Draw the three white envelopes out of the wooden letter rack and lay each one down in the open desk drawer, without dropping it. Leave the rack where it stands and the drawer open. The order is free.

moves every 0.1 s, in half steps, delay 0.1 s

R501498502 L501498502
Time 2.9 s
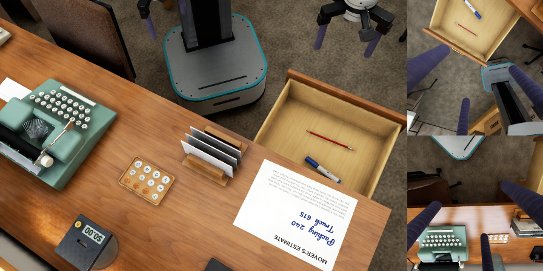C565 R448692432500600500597500524116e353620457 L565679394500600500403500476116e552587488

R501504502 L501504502
R501516502e503518497 L501516504e501522496
R501532502e504534499 L501532504e501540496
R501544502e503544497 L501544502e500548494
R501550502e503544495 L501550502e502546491
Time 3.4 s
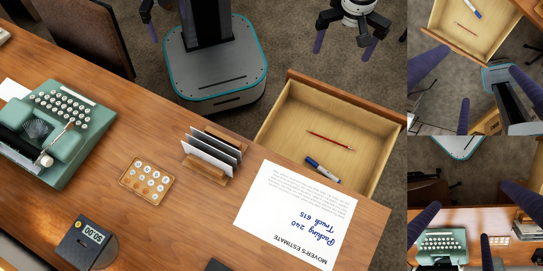C565 R448697432500600500597500524116e353624457 L565684394500600500403500475116e552591488

R501546504e503542495 L501546502e502544493
R501538504e503540497 L501538502e501542496
R501534502e501538498 L501536504e501542496
R501532502e502536499 L501532504e501542496
R501522502e502534501 L501522502e501540498
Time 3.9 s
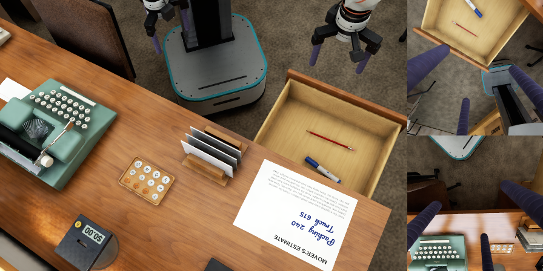C565 R448709432500600500597500524116e353636456 L565697394500600500403500476116e552603487

R501508502 Le501524498
hold
hold
hold
hold
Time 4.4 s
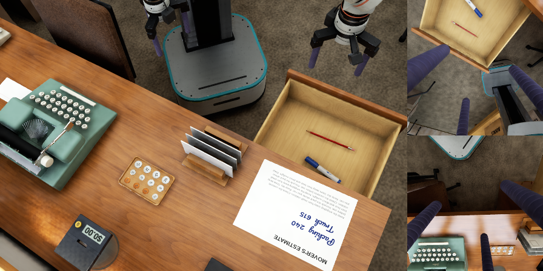C565 R448711432500600500597500524116e353640457 L565698394500600500403500475116e552607488

R510498483500516500460 L521500508500496500500
R521498463499532498460 L544500514500492500500
R531498441497548497460 L567500522500486500500
R537496425496564495460 L583500528500482500500
R539496418498570494460 L590498532500482500500
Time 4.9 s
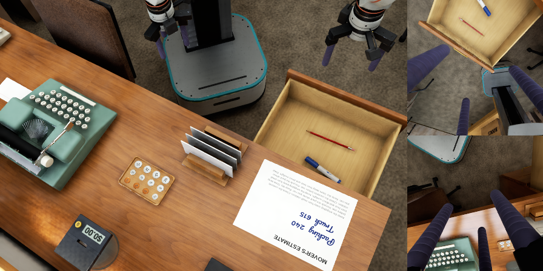C565 R453711422502600499600498495072e358638453 L576699397500600500405500467116e555607489

R539496418498570494460 L591498534500482500500
R539496418498568494480 L589498535500482500500
R538496416500570492500 L581498535500484500500
R538498416500570492500 L562498528499486498500
R538498416500570492500 L539498518499490498500
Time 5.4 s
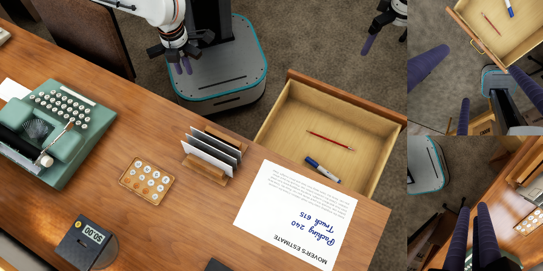C565 R464711398506600498574494433017e371636443 L599699406499600500412499452116e565608494

R538496414500570492500 L517498510
R536496417502570491500 L506498505
R538496416502570491500
R538496416502570491500
R538496416501570489500
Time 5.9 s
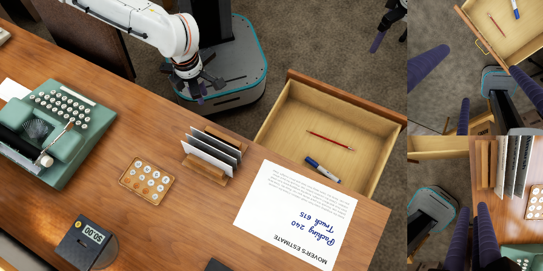C565 R475711375510599495516493402017e386637434 L603699407500600500414500450116e566608496

R538498416503568489500
R537504419504568491500
R532510424504564491500
R524520447502544493500
R513524471501524496500
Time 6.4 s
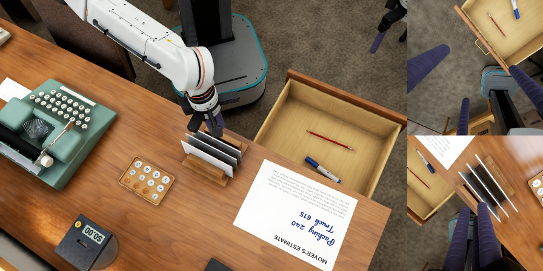C565 R485712353514599492455499411017e403642426 L603699407500600500414500450116e566608496

R503514489499510496500
hold
hold
hold
hold
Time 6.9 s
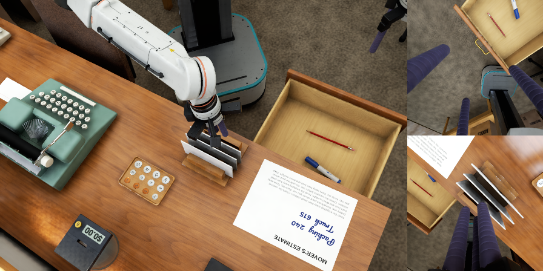C565 R487715350515598491449500414017e406645424 L603699408500600500414500450116e566607496

hold
hold
R497496503 L497496503
hold
R499498502
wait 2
R500512506
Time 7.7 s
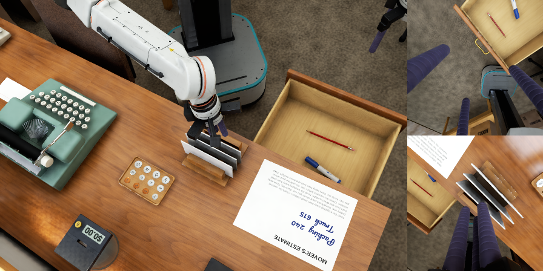C565 R486715350515598491449500414017e405645424 L603698408500600500414500450116e566607496

R500530508
R500544506
R500550506
R497550505
R497544503
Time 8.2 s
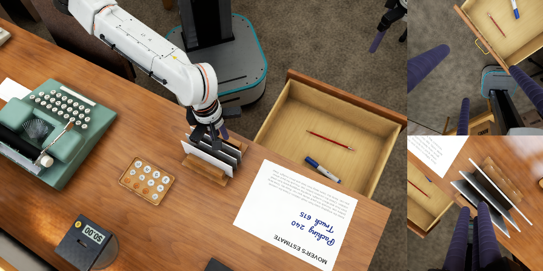C565 R487725351515599492449500414017e404648423 L603698408500600500414500450116e566607496

R497534503
R496520501
R498508501
R498502501
hold
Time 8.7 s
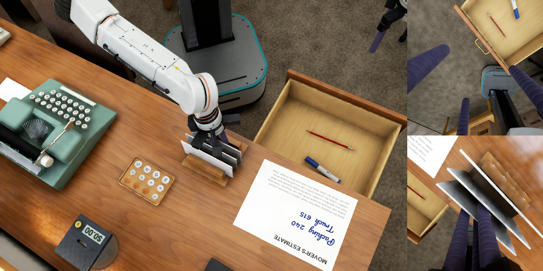C565 R486733351515598492449500414017e404652421 L603698408500600500414500450116e566607496

R499498502500502500482
hold
hold
hold
R498494501
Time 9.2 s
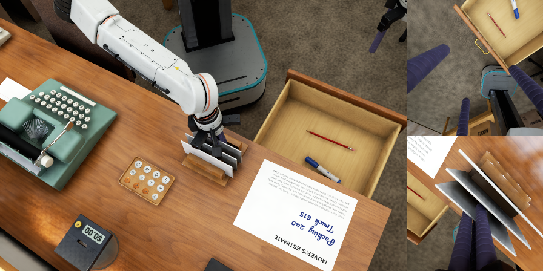C565 R486733351515599491449500414009e404652421 L603698408500600500414500450116e566607496

R498480501
R499460502
R499438504
R501426502
R501438502
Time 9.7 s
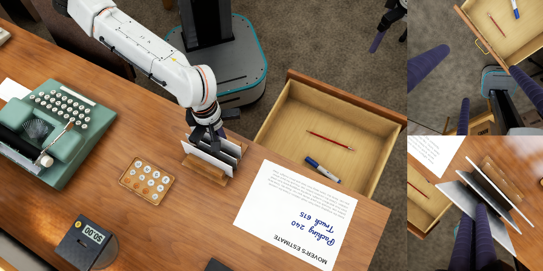C565 R486723351515598491448500414009e403648423 L603698408500600500414500450116e566607496

R499458502
R499480502
hold
hold
R523498506495500504500
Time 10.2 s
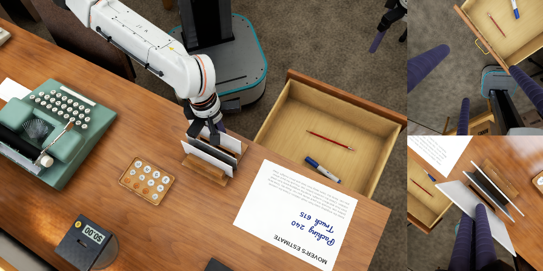C565 R486716351515599491449500414009e404645424 L603698408500600500414500450116e566607496

R549498513491500505500
R578498517488500508500e566488500
R595498520484500509500e586484502
R602500521482500509500
R602502521480500510500
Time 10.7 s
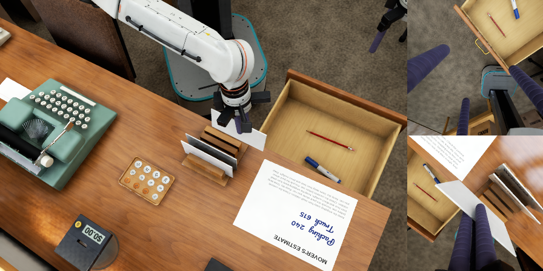C565 R505716355508598481449488415009e418641425 L603698408500600500414500450116e566607496

R599510519480500510500 L499498502
R599522517481500512500
R592538515479500512500
R582554512477500513500
R566570504476498511500
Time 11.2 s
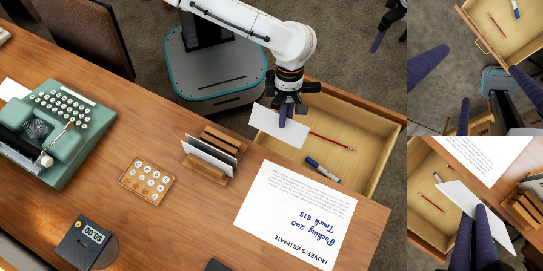C565 R533723360497593463452466419009e446643429 L603699408500600500414500450116e566607496

R548586501476498511500
R527596494478500510500
R512600490480500510500
R497604488482500509500
R488604487484500509500
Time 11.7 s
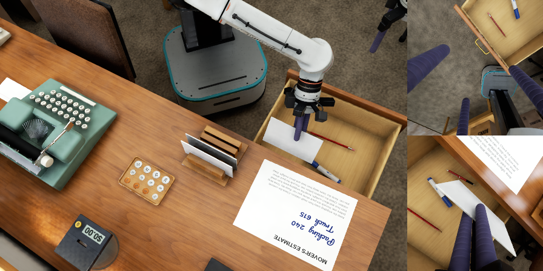C565 R543748359488583446457446428009e466658432 L603699408500600500414500450116e566607496

R485602484486500508500e522586496
R484596482487500506500e514594492
R481588478491500505500e505590494
R479576477
R479560479498500501500
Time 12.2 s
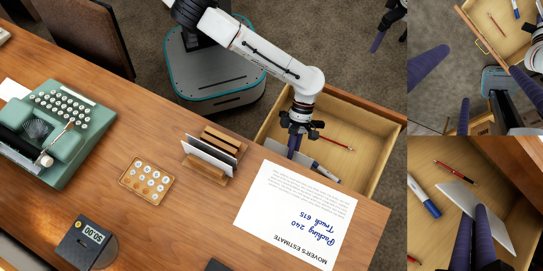C565 R540775353482576438460436434009e472679432 L603699408500600500414500450116e566607496

R483542484498500501525
R489520491
hold
R496500501
hold
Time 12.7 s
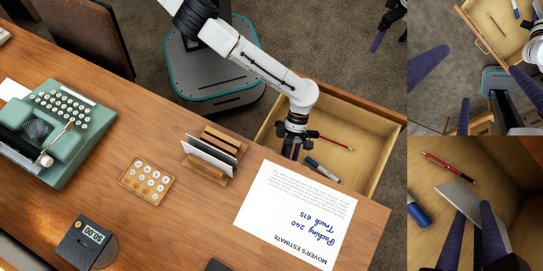C565 R538783350482575437461436434033e472688432 L603699408500600500414500450116e566607496

hold
R499498504
R507504517
R515514531
R519522538e512532511
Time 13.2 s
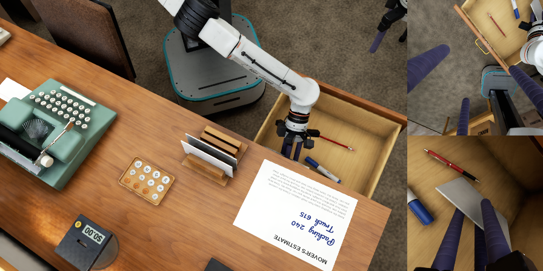C565 R539784353482575437461436434034e473689432 L603699408500600500414500450116e566607496

R521526538e510538514
R522522541e513534515
R525510545e510526514
R515502531e505516509
Re504510505
